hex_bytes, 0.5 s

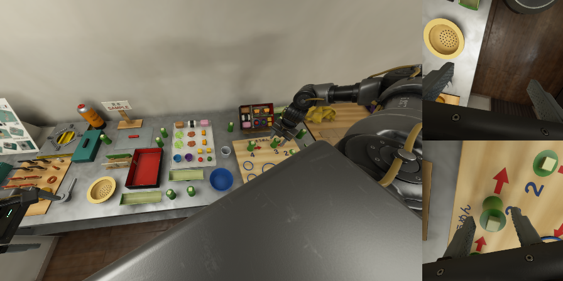R 361 634 441, 0 100 0, 62 0 -78, 54. L -474 458 42, 0 100 0, 15 0 -99, 110. Base. Camera 710, 0 82 57, 100 0 0

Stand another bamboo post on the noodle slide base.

53650A5477F77F0B4B82E800800800800800800000800800800
